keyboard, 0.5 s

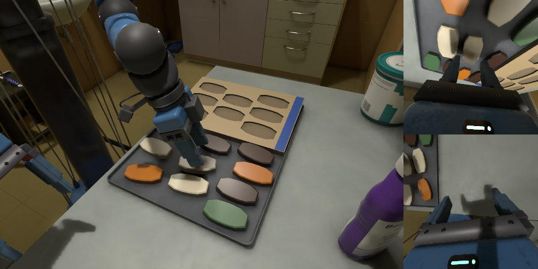R -250 308 185, 45 89 -12, -28 1 -96, 94. L -29 362 358, 33 94 -6, 17 0 99, 48. Base. Camera 417, -4 67 74, 100 6 0

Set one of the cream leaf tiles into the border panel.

L> a2 f27 w1
